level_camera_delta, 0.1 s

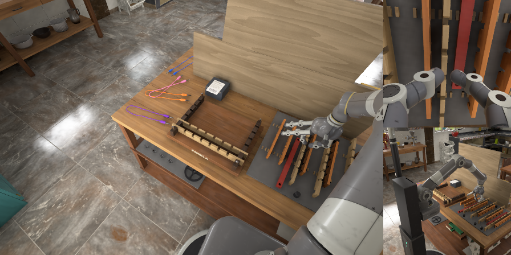R 565 773 474, -6 100 3, -84 -7 55, 8, tips 0 -16 176, 30 124 157, 0 15 178, -30 124 157. Base. Camera 872, 0 81 59, 100 0 0

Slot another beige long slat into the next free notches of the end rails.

R501509500501500499501t500501500i500500500m500500500r500500500 B500500500
